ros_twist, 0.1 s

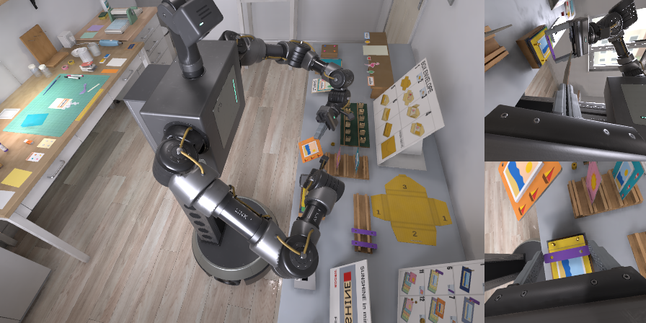R 430 8 89, -1 56 -83, 100 2 0, 85. L 419 179 164, -34 -90 -27, -41 -12 91, 2. Base. Camera 397 -610 1018, -24 57 -79, 96 24 -12

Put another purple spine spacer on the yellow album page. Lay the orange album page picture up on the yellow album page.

right_twist: {linear: {x: 0.001, y: 0.064, z: -0.002}, angular: {x: 0.00, y: 0.00, z: 0.00}}
right_gripper: {position: 0.080}
left_twist: {linear: {x: 0.000, y: 0.000, z: 0.000}, angular: {x: 0.00, y: 0.00, z: 0.00}}
left_gripper: {position: 0.000}
cmd_vel: {linear: {x: 0.000, y: 0.000}, angular: {z: 0.00}}
